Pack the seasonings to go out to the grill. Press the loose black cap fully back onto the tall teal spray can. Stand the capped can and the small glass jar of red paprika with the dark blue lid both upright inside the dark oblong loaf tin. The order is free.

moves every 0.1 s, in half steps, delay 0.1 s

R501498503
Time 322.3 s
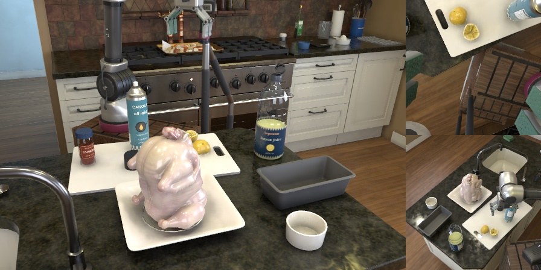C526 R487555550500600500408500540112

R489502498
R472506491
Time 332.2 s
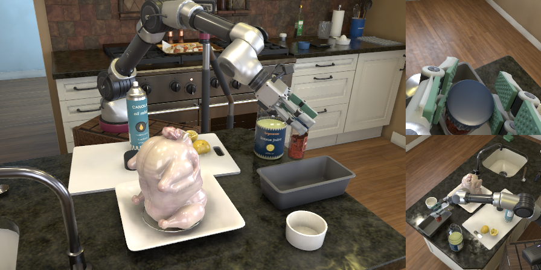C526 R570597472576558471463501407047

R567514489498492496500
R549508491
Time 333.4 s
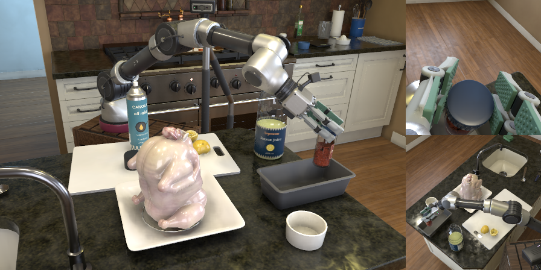C526 R585601469578557474468501405047

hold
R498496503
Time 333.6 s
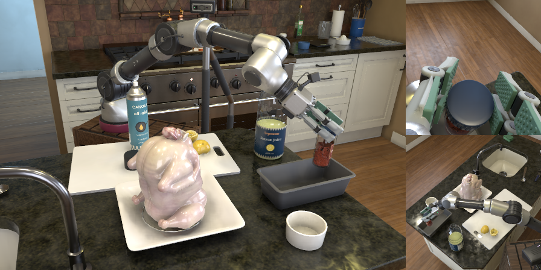C526 R584600469578557474468501405047

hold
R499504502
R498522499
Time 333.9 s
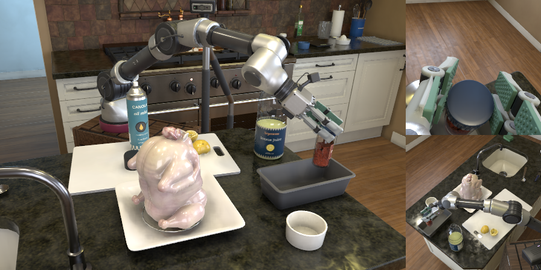C526 R584601469578557474468501405047

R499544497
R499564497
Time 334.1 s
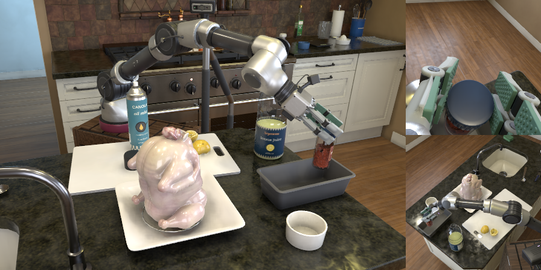C526 R584603468578557474468501405047

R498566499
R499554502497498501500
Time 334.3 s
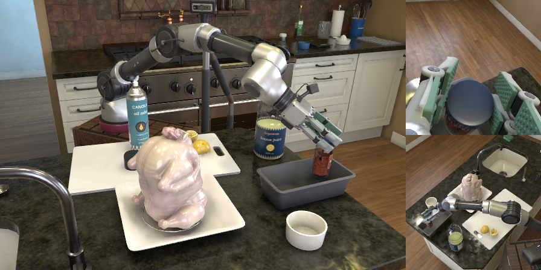C526 R585610468578557474468501405047

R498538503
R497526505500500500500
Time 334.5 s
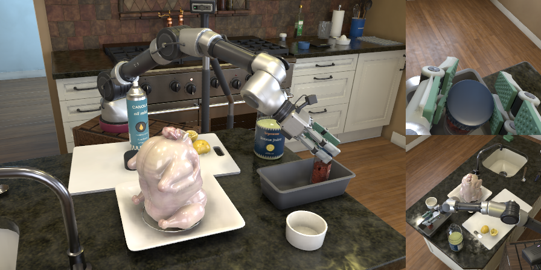C526 R585617468578557474468500405047

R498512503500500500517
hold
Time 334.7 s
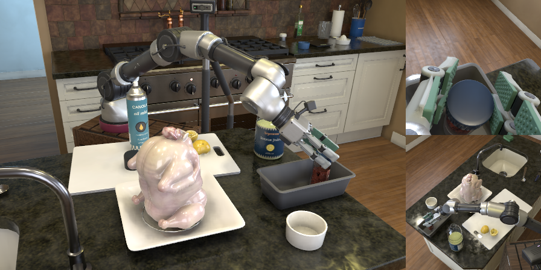C526 R584620468578557474468500405047

hold
hold
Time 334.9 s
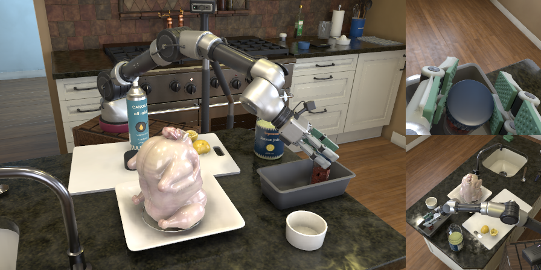C526 R584620468578556474468500405047

hold
R499496504500500500500
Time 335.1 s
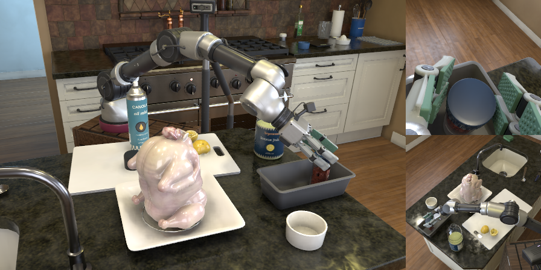C526 R584621468578557474469500405064

hold
hold
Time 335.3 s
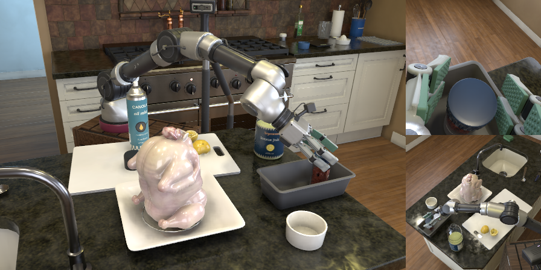C526 R585621468578557474469500405064

R490478508
R478460512
R451450523500494500500
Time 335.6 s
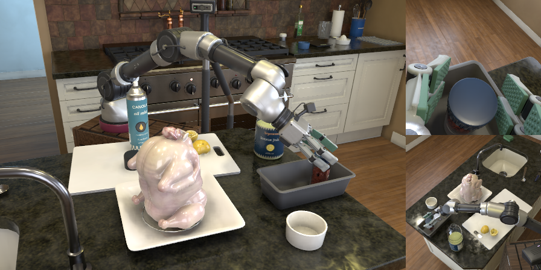C526 R584620468578557474469500405064

R429456535501486503500
R409468543501480503500
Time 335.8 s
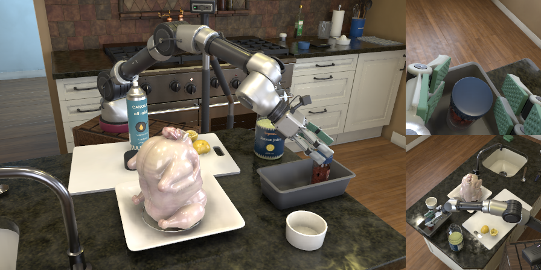C526 R580615470578557475470500405064

R402486550501478503500
R399498551502476501500
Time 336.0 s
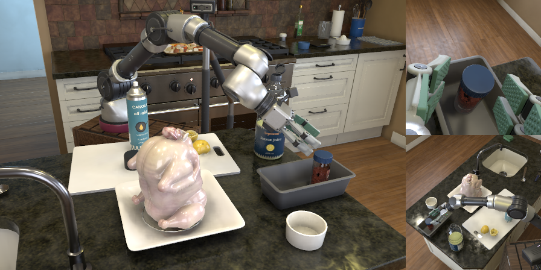C526 R570612474579558480476499403064

R401500552502474501500
R399502551502474504500
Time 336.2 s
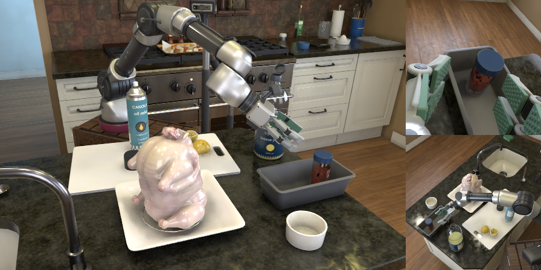C526 R560612480581558487484499401064

R398502553502476504524
R398504553501476503500
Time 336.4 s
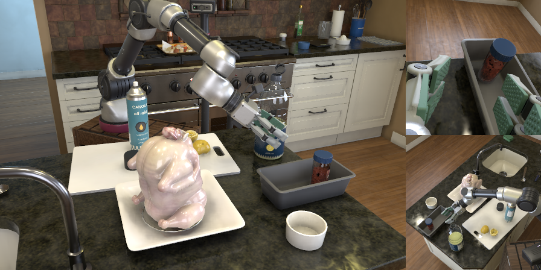C526 R549612485581558494493499400064

R399504551501474503500
R399504548501474503500
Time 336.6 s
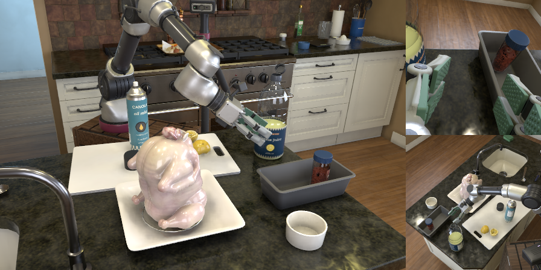C526 R538613490581559500501499400064

R396504544502474504500
R392502537501476503500
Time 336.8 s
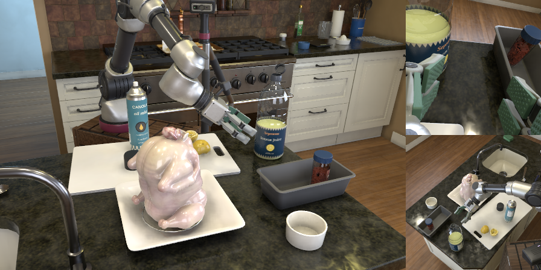C526 R528613495580559507510499400086

R390504526501476503500
R387504512501474503500
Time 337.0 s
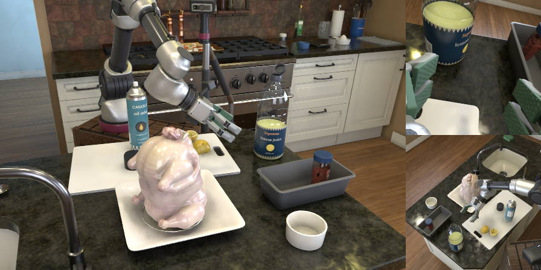C526 R516614499579560514518499402088

R388504498501474503500
R389504487501476503500
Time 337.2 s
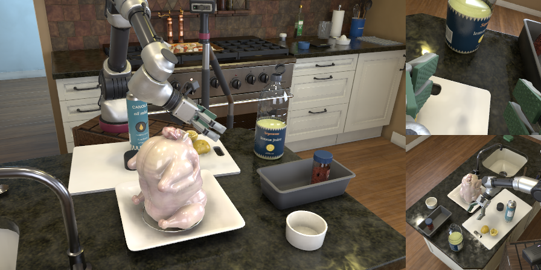C526 R504615500577560521527499404088

R392506479499476504500
R392506474499476504500
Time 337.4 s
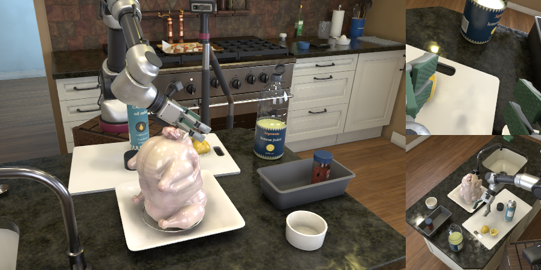C526 R493615499575561527535499406088

R391504473501476503500
R391504473501476503500
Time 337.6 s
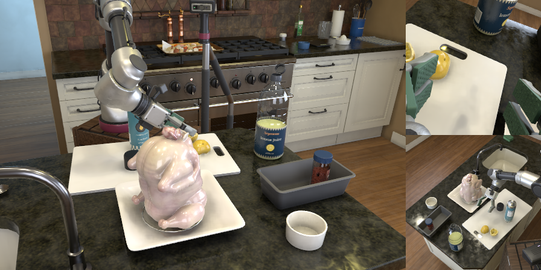C526 R481616496571562533543499410088

R391504473501474503500
R391504473499474502500
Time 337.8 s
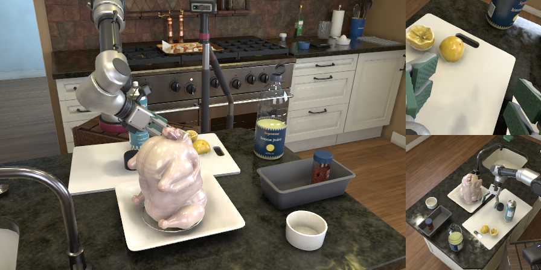C526 R470616493568562539550499413088

R391506473499476502500
R396510477499478502500
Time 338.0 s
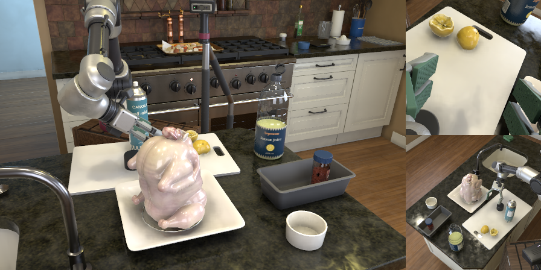C526 R458617490564563545558499419088

R403518479501478503500
R427530488501480503500
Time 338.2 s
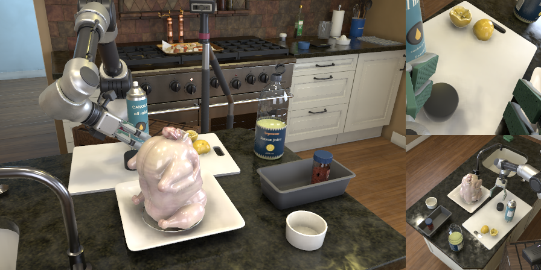C526 R447618487560563549564499423088

R453542498499484502500
R481540504
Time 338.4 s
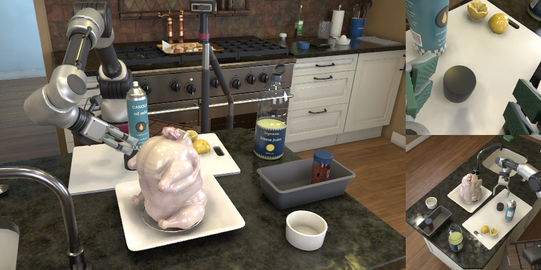C526 R439621486556563554570500428088

R497530508499496502500
R503514507
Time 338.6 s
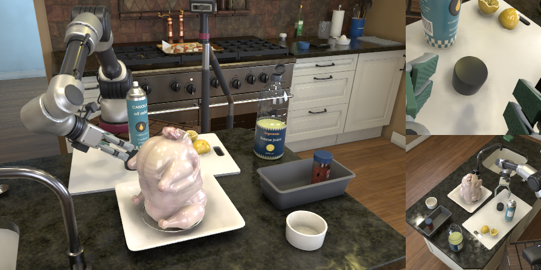C526 R436626486554564555572499431088

hold
hold
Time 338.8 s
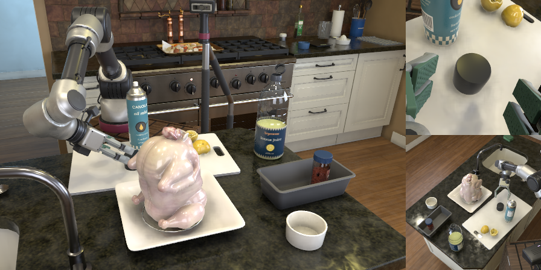C526 R436628486553564556573500431088

hold
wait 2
R502498501
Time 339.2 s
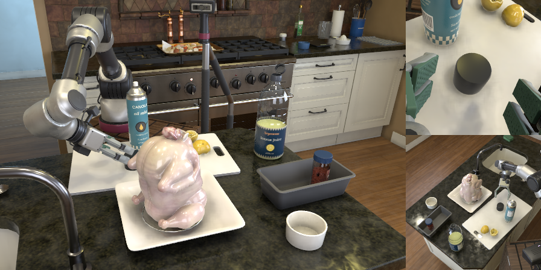C526 R436628486553564556573500431088

hold
hold
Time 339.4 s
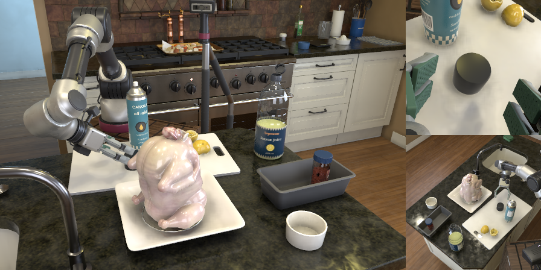C526 R437628486553564556573500431088

R501496503
hold
R506504509
R515516522
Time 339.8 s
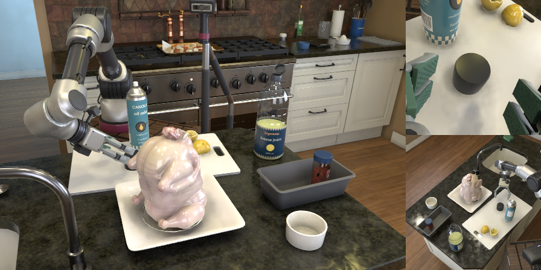C526 R437628486553564556573500431088

R525528531
R533538541
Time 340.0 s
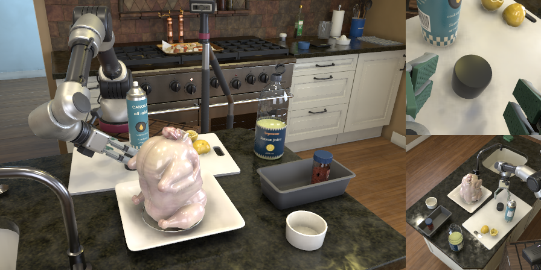C526 R439631489553564556573500431088

R534538539
R528528530
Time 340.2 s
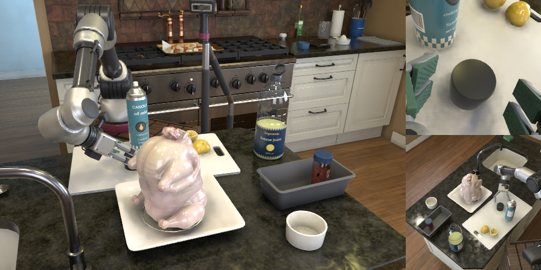C526 R443635493553564556573500431088

R515514517
R506504509
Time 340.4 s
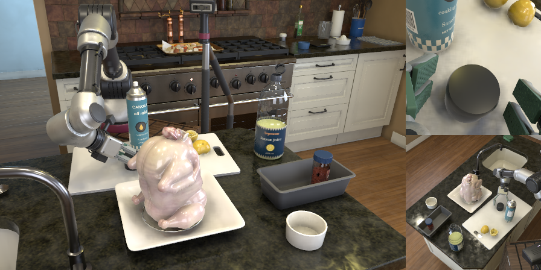C526 R445638496553564556573500431088

hold
hold
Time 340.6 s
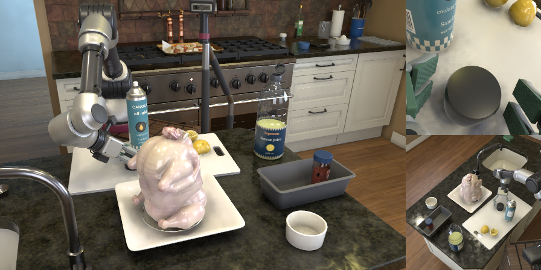C526 R446639496553564556573500431088

R499496502500502500460
R499496502500502500460
R501498503500500500460
